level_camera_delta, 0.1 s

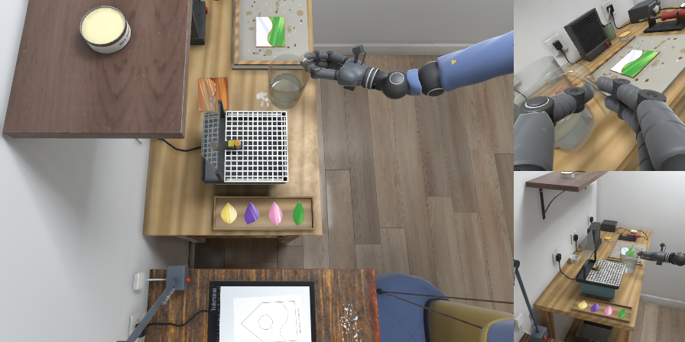R 164 933 587, -84 30 45, 54 48 69, 7, tips 0 -18 175, 15 4 176, -15 18 178. Camera 1900, 0 97 25, 100 0 0

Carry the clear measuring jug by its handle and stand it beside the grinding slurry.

R501509499499501501493t500522490i500486493m500474488
